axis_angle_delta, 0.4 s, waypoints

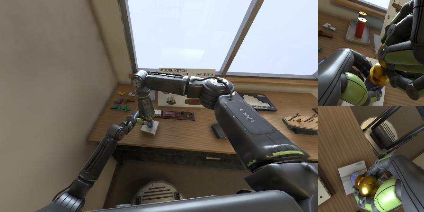R 501 19 183, 45 12 -89, -85 -25 -46, 36, tips 16 21 124, 24 72 125, 7 72 125, -10 42 56, -22 42 51. L 499 27 106, 15 -80 -59, -98 -17 -1, 33, tips 16 -23 124, 21 -71 125, 4 -70 125, -12 -65 122, -28 -67 110. Base. Head -5 48. Camera 102 -7 669, 67 -6 -74, -9 -100 0

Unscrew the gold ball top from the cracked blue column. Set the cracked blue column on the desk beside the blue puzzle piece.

right position: 0.0 0.0 0.1; rotation: 0.00 0.01 1.00 38.0; gripper: 2.1; thumb: 0.0 1.8 -0.4; index: -0.1 -0.7 -0.1; middle: 0.0 -0.7 -0.2; ring: -0.1 -0.1 0.1; little: 0.0 0.0 0.0
left position: -0.2 -0.1 -0.4; rotation: 0.95 0.29 0.07 0.4; gripper: 1.8; thumb: -0.1 -2.1 -0.6; index: -0.1 1.5 -0.4; middle: 0.0 0.6 -0.2; ring: 0.0 0.0 0.0; little: 0.0 -0.1 0.0
base: 0.0 0.0 0.0
